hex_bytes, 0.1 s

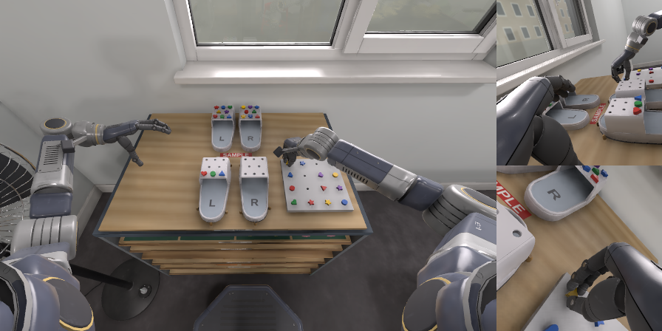R 152 577 470, 0 100 1, -20 -1 98, 5, tips 15 35 125, 24 54 126, 7 56 126, -10 40 63, -22 39 57. L -298 465 434, 65 76 -8, -67 53 -52, 96, tips 15 23 117, 21 -116 118, 4 -117 119, -12 -117 115, -28 -114 95. Base. Head 0 52. Camera 621, 0 79 61, 100 0 0

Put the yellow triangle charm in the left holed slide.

7F97FD7F9800800800FFF800800800800800800800800800800800800800800800800800800800800800011800800800800800800800800800800800800800800800800800800800800
